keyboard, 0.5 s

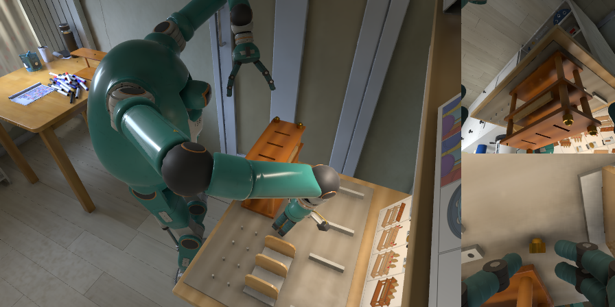R 122 700 500, -23 94 24, -70 1 -72, 30, tips 0 -24 146, 12 23 147, -12 23 146. L 43 503 900, 10 87 -49, 99 -3 16, 126, tips 0 75 145, 12 -74 147, -12 -74 147. Base. Camera 753, -3 66 75, 100 5 0

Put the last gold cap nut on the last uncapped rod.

R> a5 f23 w8
